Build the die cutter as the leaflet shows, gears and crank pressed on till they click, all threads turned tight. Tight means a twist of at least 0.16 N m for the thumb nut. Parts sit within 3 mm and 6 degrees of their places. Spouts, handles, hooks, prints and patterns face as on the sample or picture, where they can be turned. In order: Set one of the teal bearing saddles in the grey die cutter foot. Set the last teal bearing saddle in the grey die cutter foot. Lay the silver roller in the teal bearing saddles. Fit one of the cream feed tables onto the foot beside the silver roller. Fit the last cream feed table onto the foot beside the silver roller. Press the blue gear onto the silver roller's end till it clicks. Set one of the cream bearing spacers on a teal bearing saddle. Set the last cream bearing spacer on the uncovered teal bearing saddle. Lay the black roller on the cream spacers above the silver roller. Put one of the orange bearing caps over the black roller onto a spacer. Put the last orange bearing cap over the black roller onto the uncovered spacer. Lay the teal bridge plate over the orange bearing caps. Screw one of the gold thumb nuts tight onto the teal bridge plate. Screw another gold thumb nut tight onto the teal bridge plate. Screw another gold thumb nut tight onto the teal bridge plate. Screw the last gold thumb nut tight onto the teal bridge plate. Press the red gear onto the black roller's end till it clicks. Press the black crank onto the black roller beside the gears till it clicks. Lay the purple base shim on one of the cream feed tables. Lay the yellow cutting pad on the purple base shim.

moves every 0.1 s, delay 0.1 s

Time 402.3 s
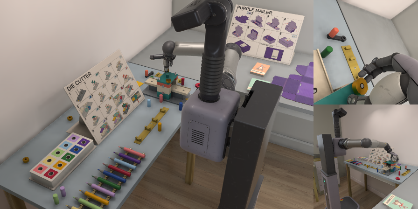C536 R512719629500600500504500600031t513517604i520561605m505562605r492534555e577664569

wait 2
R499499500t500504500i500496500m500495500
R498499500500501500500
R498499500500502500500i500496500m500495500
Rt499503500i500496500m500495500
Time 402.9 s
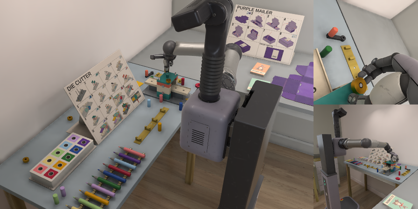C536 R512719629500600500504500600026t513520604i520558605m505558605r492534555e578665569

R499499499500504500500i500496500m500495500
R499499499500506500500t500503501i500496501m500500499
R499499499500511500500t500503500i500499500m500497499
R499499498500516500500t502514496i499494498m500491497r500500498
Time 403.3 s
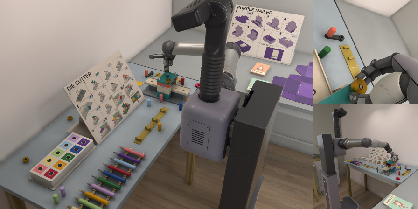C536 R511719629500600500508500600021t513522604i520555606m505556606r492534555e576664570

R499499499500524500500t502519493i498491496m500488495
R499499499500531499500r500500497
R499499499500536499500t502519494i498490497m499486495
R500499499500537499500t504520493r500500498
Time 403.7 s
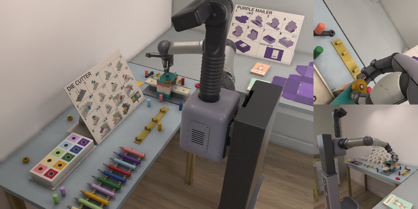C536 R511719629499600500526500596017t512525604i520553605m506555605r492534554e570659571

R500499499500530500500t507523492i499490497m498484494r500500498
R501499498500523500500t510525490i499490496m498482492r500500498
R501499498500516500500t512526489i498490496m499480491r500500498
R501498498500494500500r500500498
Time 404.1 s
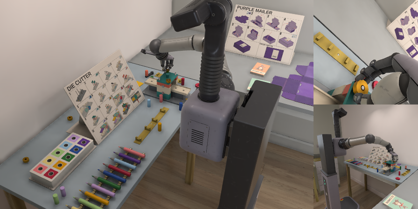C536 R511719630500600500563500578015t506525603i520550604m505556606r492534551e559655572

Rt513526489m498480491r500500498
hold
hold
Rt512527488r500501499
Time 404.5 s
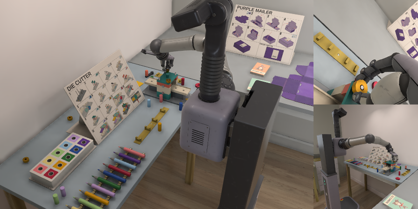C536 R511719630500600500559500581016t509525604i520551604m507556606r492534548e560655572

R500499498500500500500t507514495i499495498m499490496
R500499498500498500500t500499500i501500500m501500500r500500501
R500499498500497500500t500498500i500501500m501501500r500499501
R500499499500496500500t500498500i500503500m500502500
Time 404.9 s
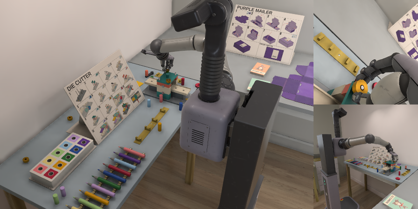C536 R511719630500600500558500582016t509525604i520551604m507556606r492535548e561655572

R500499499500495500500t501497500i499504500m500503500
R501499499500495500500t502494500i500507500m499506499r500500502
R501499499500496500500t503495500i500507500m499504499r500500504
R500499499t503497501i500504501r500500505
